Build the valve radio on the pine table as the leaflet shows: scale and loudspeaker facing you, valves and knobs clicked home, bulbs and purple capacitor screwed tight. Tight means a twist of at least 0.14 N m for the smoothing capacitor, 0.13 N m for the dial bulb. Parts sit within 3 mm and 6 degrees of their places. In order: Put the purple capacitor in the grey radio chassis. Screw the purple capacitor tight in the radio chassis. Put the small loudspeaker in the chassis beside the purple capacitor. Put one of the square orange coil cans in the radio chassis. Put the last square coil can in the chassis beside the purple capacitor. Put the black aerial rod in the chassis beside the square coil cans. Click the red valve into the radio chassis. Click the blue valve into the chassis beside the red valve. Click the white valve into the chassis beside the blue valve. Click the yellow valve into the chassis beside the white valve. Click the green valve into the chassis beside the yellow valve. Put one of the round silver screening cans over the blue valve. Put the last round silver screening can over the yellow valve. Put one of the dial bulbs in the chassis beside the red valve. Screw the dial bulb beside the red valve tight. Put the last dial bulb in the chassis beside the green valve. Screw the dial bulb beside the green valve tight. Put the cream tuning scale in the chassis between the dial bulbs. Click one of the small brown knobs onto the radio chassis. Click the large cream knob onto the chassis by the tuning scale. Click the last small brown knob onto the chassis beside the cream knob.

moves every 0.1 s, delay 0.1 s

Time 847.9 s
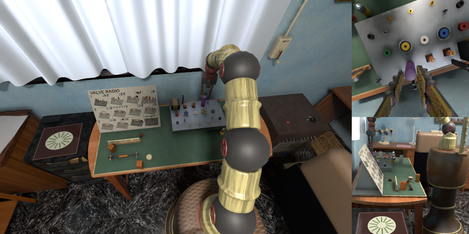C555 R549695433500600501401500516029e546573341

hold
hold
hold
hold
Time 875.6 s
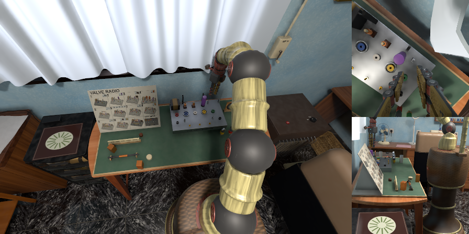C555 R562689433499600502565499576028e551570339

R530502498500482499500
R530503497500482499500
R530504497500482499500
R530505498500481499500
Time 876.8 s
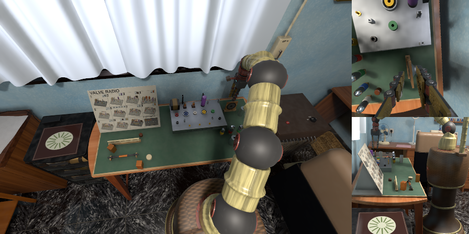C555 R599699432500600500493500600028e570581342

R505512499501496499500
R500506498
hold
hold
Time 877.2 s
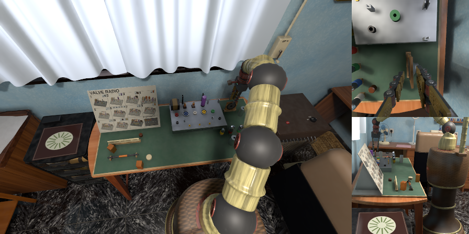C555 R601705432500600501487499599028e572584344

R499504501497501500500
R499510504493501499500
R499514503492500499500
R499512500493500499500
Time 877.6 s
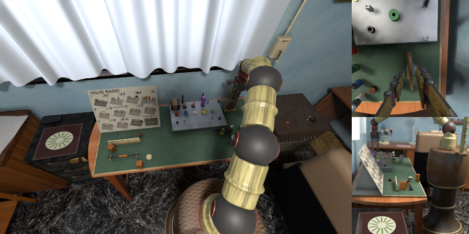C555 R601707434501600495488506599028e572589347

R499505497
R499500496499500499500
hold
R499498498500500500472
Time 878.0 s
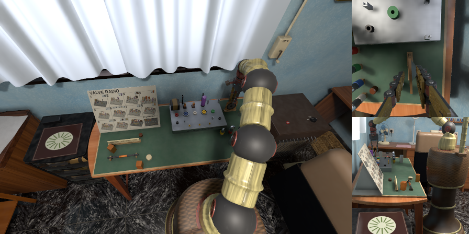C555 R601710433502599490488510599028e572594349

hold
hold
hold
hold
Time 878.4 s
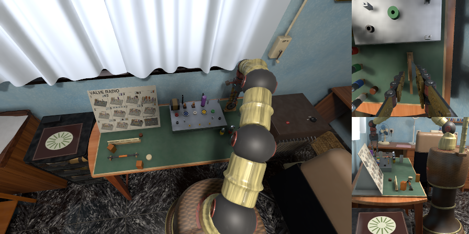C555 R601710433502599490488511599023e572595350

hold
hold
hold
hold
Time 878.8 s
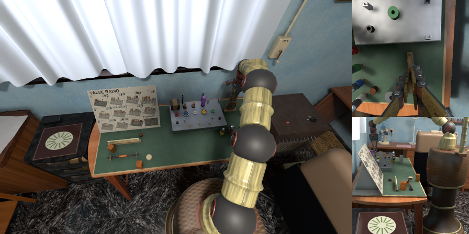C555 R601710433502599490488510599006e572594350

hold
hold
hold
R499490499
R498481500
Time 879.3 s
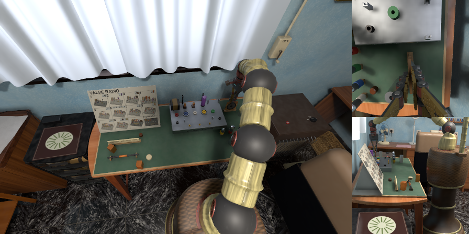C555 R601710433502599490488511599005e572594350

R494469501501500500500
R487464502
R476461504502500500500
R466464505503500500500
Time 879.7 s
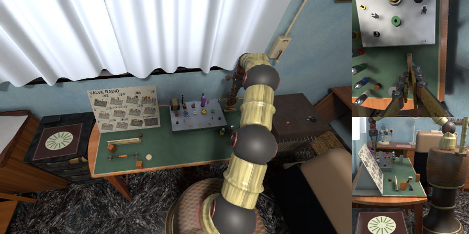C555 R598699434502600491488509599005e570588347

R458466506504500501500
R454468507504499501500
R456473507504499501500
R460481506504500501500
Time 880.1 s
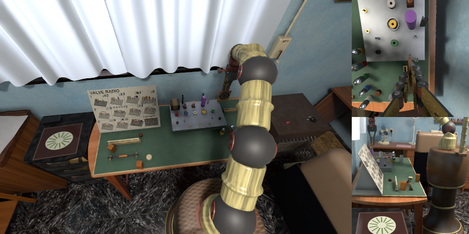C555 R581686437501600497487503599005e562578344

R469493504
R477503502502500501500
R488510500
R495511499
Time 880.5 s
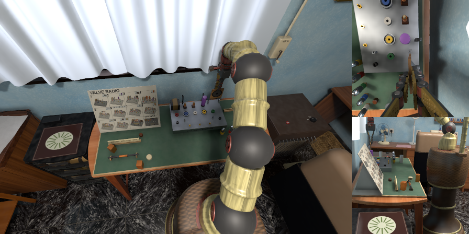C555 R570685439500600500487500599005e556575343

R498506499
hold
hold
hold
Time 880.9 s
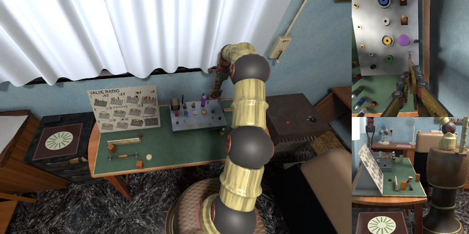C555 R569688439500600500487500599005e555576343

R498499497501500497500
R496500497501500495500
R496501497501501496500
R498501497
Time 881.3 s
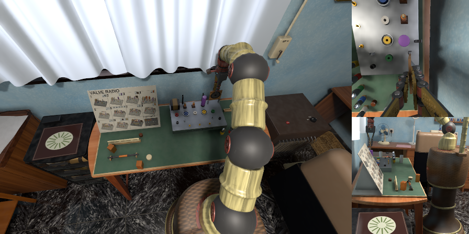C555 R568688439504600501487499599005e554575343

R500501499
R500500500
R499499499500500501500
R499498498
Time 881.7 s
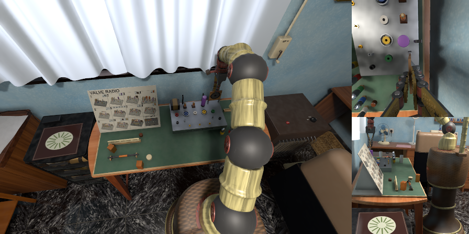C555 R568690439504600501488499599005e553576343

R500498498500500502500
R501499498500500502500
R502500499500500502500
R501500500500500502500
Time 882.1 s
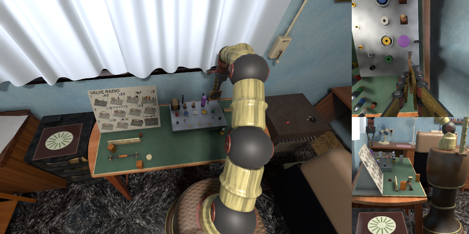C555 R568690439502600501488499599005e554576343

R500503499
R500507498
R499510498
R499510498
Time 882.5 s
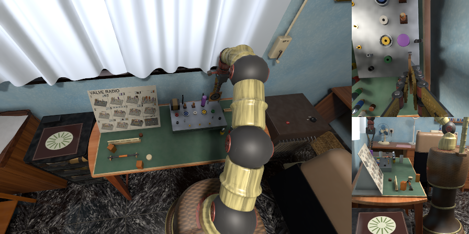C555 R569693439500600501488499599005e555578344

R499511498
R499510498
R499506499
hold
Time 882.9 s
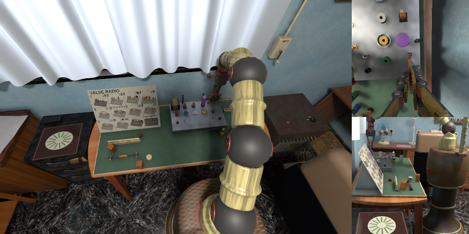C555 R569698439500600501488499599005e555580345

hold
R500498498500500500510
R500498498500500500508
hold
hold
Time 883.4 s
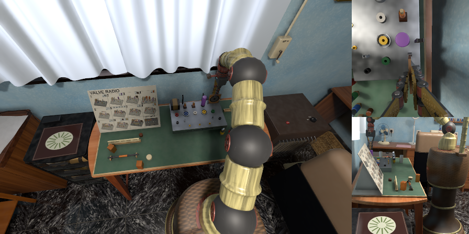C555 R569698439500600501488499599006e556580345

R499498499
hold
hold
hold
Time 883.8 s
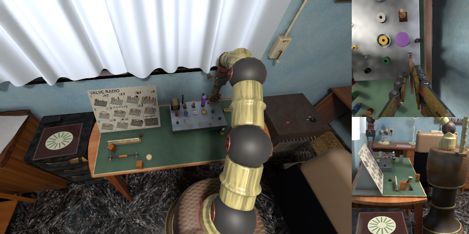C555 R569698439500600501488499599014e556580345

R499492498
R498486498
R494479496500499500500
R487478492500498500500
R477481487500496500500
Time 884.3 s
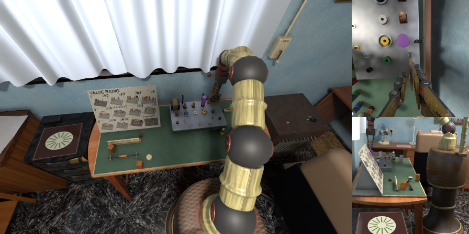C555 R568694439500600501488499599014e555578344

R467486482500494500540
R458494476500493500500
R452497474500492500500
R449501472499492500500
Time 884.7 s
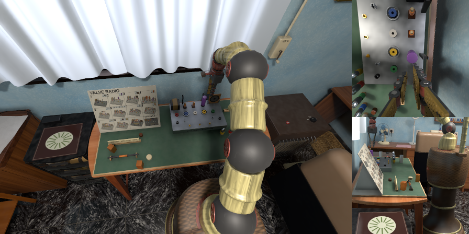C555 R556689432500600502480498598014e549570338

R449502473500491500500
R449504472500491500500
R449503472500492500500
R449502472499492501500
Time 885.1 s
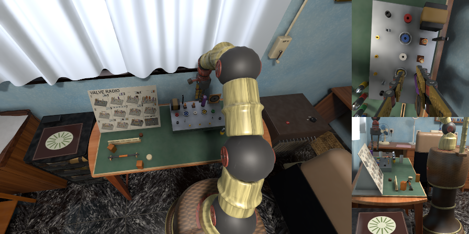C555 R535690422501600502468498595033e539564332

R449503472499491501500
R450503472499491501500
R450503472500492501500
R450503473500492501500
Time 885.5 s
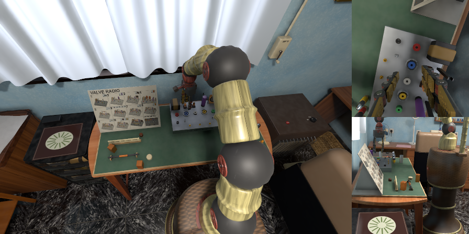C555 R514692410501600501457499590054e529560326

R450504472500492501500
R450503472499491500500
R451503473499491501500
R451503473500491501500
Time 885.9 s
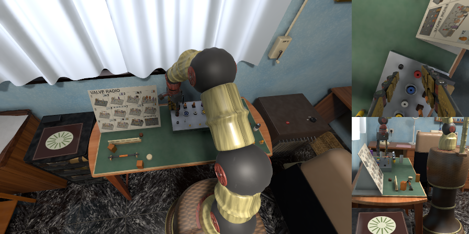C555 R493694399501600501447499585054e520558321

R451503473500492501500
R450502473500492501500
R451503473499492501500
R451504472499491501500
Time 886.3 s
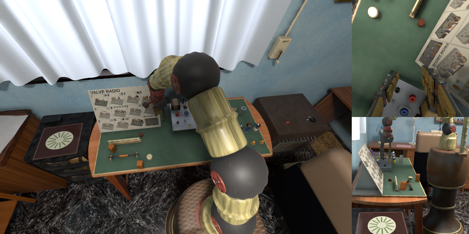C555 R473696389500600502437499577054e510558317

R451504473500491501500
R450503473500492501500
R450503473500492501500
R451503472500491501500
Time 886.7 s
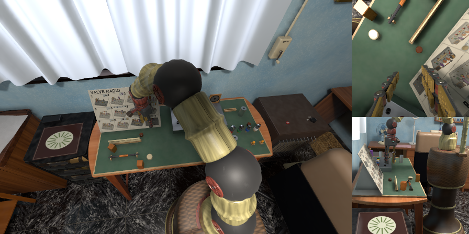C555 R452698378500600502428499569054e500560313

R451503473500491501500
R451503473499492501500
R451504473499492501500
R450503473500491501500
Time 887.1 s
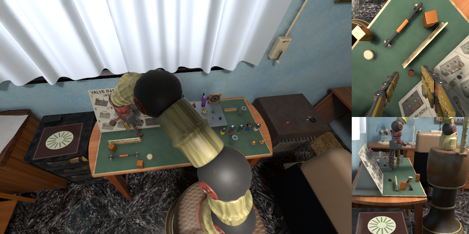C555 R431700367500600501420500560054e489564309

R451504473500491501500
R454507474500492501500
R458510477500493501500
R466513482500494501500
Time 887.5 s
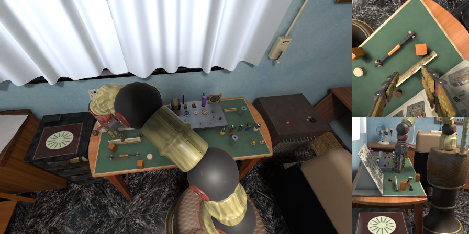C555 R411703356500600501413500549054e478570305

R476516486500496501500
R487516492
R495513496500499501500
R500506499
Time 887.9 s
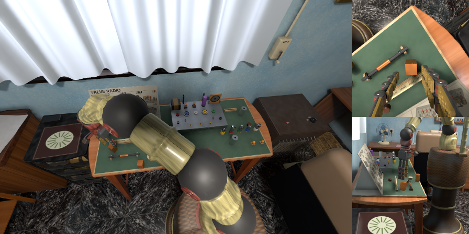C555 R400710350500600501410500544054e471576303

hold
R502498500500500501500
R501498499
R501499499
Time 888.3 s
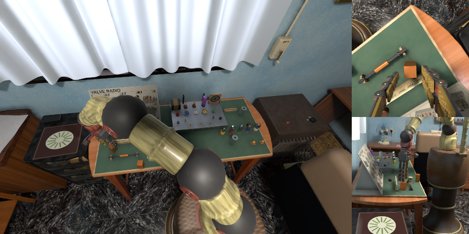C555 R400712350500600501410499544054e470578304

R500506498
R500513498
R501516498
R501512499500500501500
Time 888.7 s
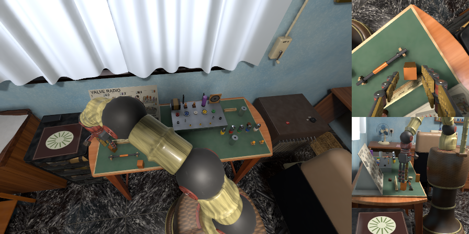C555 R399715349500600501410499544054e469580304

R502506499
hold
hold
R501498499500500500468
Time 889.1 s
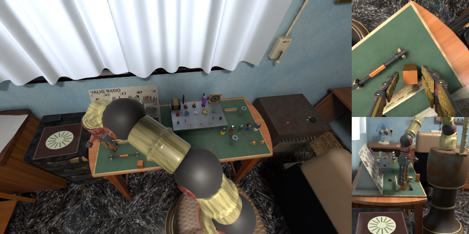C555 R399719349499600501410499544054e468582305

hold
hold
hold
hold
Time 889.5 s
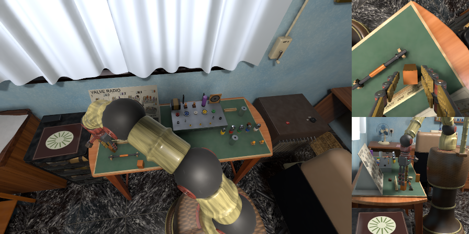C555 R399719349499600501410499544049e468582305

hold
hold
hold
hold
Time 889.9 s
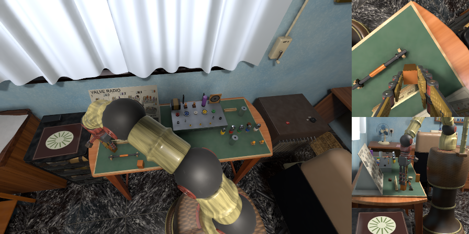C555 R399719349499600501410499544032e468582305

hold
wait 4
R502498500
hold
hold
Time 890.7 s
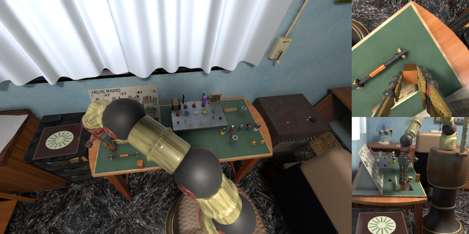C555 R399719349499600501410499543031e468582305

R502498499
hold
R502496499
R502489500
R504480501
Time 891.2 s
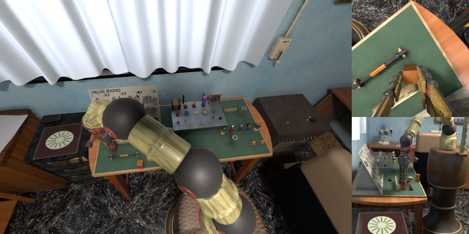C555 R400718349499600501410499544031e468581305

R511473503500499500500
R519470506500497500500
R528472511500496500500
R536478515499496500500
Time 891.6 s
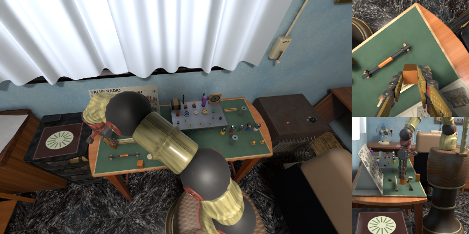C555 R405708352498600501409498541031e473575304

R544484520499495500500
R549486523500494499500
R552488525500494499500
R552488526501493499500
